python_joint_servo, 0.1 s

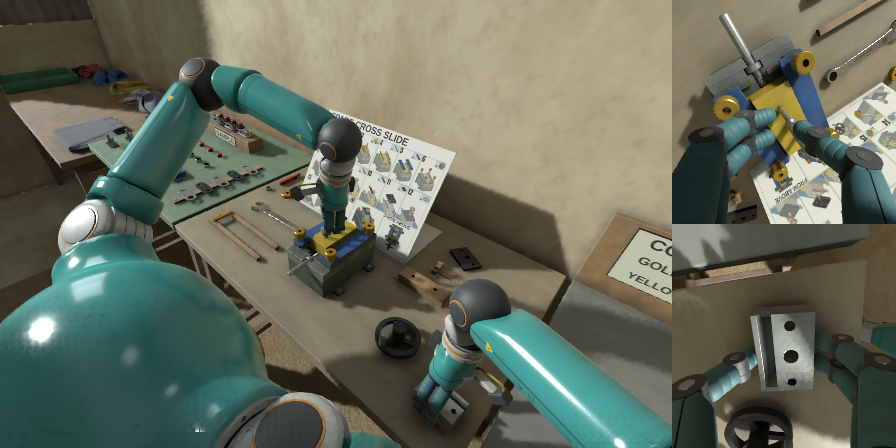R joints 109 99 -78 138 -80 80 69, 360 -279 875, -1 0 -100, -99 10 1, 43, tips 0 -29 144, 12 31 146, -12 31 146. L joints 149 50 -95 108 -70 94 142, 453 84 1005, 17 29 -94, 48 81 34, 16, tips 0 17 145, 12 -16 147, -12 -16 147. Torso joints 377. Base. Camera 27 -335 1453, 58 54 -61, 69 -72 2
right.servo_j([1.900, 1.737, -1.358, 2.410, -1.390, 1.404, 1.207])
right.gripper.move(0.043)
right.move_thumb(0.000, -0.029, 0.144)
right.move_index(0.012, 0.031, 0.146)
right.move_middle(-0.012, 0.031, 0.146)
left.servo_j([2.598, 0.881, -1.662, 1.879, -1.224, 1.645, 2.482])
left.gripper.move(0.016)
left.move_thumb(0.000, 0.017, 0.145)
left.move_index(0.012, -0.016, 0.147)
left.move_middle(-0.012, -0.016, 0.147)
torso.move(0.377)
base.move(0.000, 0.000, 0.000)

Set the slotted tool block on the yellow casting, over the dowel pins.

right.servo_j([1.971, 1.682, -1.293, 2.379, -1.305, 1.486, 1.175])
right.gripper.move(0.028)
right.move_thumb(0.000, 0.010, 0.125)
right.move_index(0.012, -0.004, 0.133)
right.move_middle(-0.012, -0.004, 0.133)
left.servo_j([2.611, 0.984, -1.648, 1.914, -1.200, 1.670, 2.461])
left.move_index(0.012, -0.015, 0.147)
